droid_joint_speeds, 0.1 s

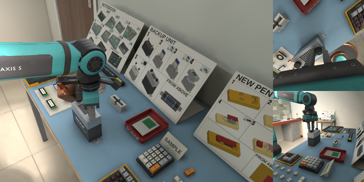R joints 22 -5 108 0 77 -156, 563 -201 131, 0 1 -100, -72 -69 0, 23. Camera 186 -557 651, 70 35 -63, 50 -86 8

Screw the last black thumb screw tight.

[0.00, 0.00, 0.00, 0.00, 0.00, 2.03, 1.00]
